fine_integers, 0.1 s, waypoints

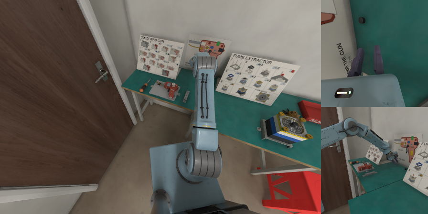R 749 -292 66, 26 -49 -83, -87 26 -42, 25. Head -9 55. Camera 11 174 688, 57 -9 -82, -15 -99 0
74857,-29205,6610,16482,-24470,8817,2495,-1488,9600

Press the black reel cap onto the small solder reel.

75942,-33226,6240,19701,-19739,9383,2494,-1617,9604
